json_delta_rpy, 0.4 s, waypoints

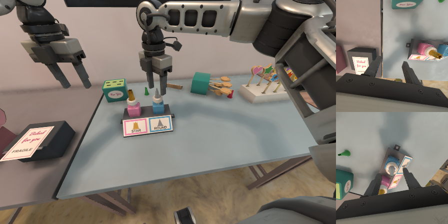R 494 -86 159, 0 0 -100, -88 -48 0, 59. L 516 170 204, 0 0 -100, -28 -96 0, 59. Base. Head -16 42. Camera 120 -23 378, 71 -20 -67, -27 -96 0

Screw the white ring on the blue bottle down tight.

{"right": {"position": {"x": -29.6, "y": -63.9, "z": 54.2}, "rotation": {"roll": 0.1, "pitch": 0.1, "yaw": 0.0}, "grip": 0.84}, "left": {"position": {"x": 0.1, "y": -0.2, "z": 0.0}}, "base": {"forward": -0.2, "left": 0.0, "turn_left": 0.0}}
